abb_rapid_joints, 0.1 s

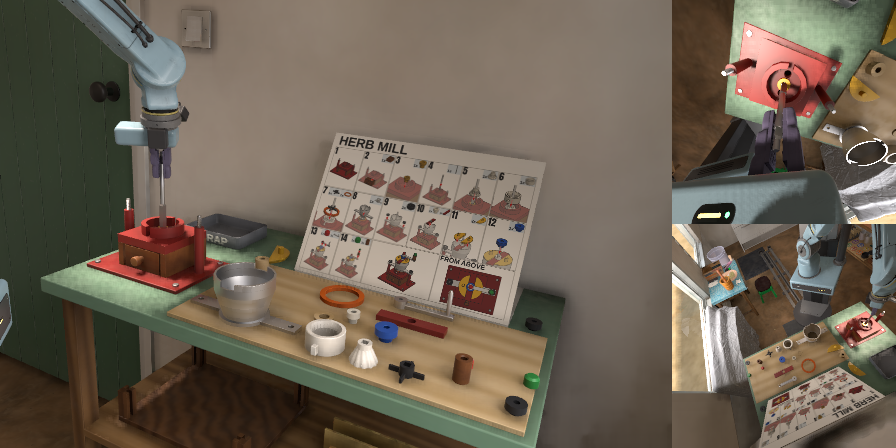R joints -69 35 -28 100 19 51 111, 402 423 191, 3 17 -98, 98 -18 0, 8. Torso joints 480. Base. Camera 409 -626 429, 29 91 -30, 96 -28 7
MoveAbsJ [-68.6,35.5,-28.1,100.2,18.8,50.6,110.8], vmax, fine, tool0;
g_MoveTo 7.6;
Set_torso [480.2];
Set_base [0.0,0.0,0.0];

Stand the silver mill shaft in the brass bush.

g_MoveTo 22.7;
Set_base [-0.1,-0.2,0.0];
